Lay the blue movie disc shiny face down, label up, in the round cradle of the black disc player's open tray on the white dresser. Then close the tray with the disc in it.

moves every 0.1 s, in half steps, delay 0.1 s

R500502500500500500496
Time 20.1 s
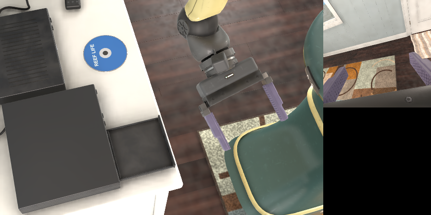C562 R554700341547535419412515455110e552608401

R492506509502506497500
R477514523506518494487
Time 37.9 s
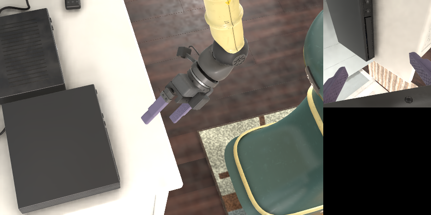C562 R511749370440569459557573538110e534633399

hold
hold
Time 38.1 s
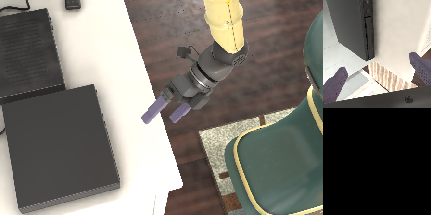C562 R511749370440568459557573538110e534633399

done
